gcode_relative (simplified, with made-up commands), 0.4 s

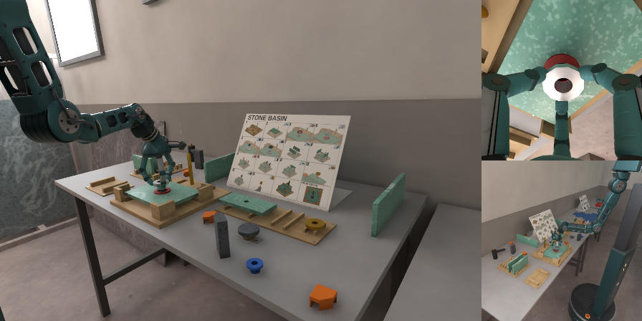R 374 288 81, 0 0 -100, -87 -49 0, 44, tips 0 -29 152, 28 16 153, -27 15 152. Base. Camera 224 -661 383, 42 87 -26, 89 -45 -7

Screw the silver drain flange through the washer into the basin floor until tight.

G91 G1 X1.3 Y1.1 Z-5.2 A0.0 B-0.5 C0.0 S29.5
M100 (middle) 0.0 1.0 0.0
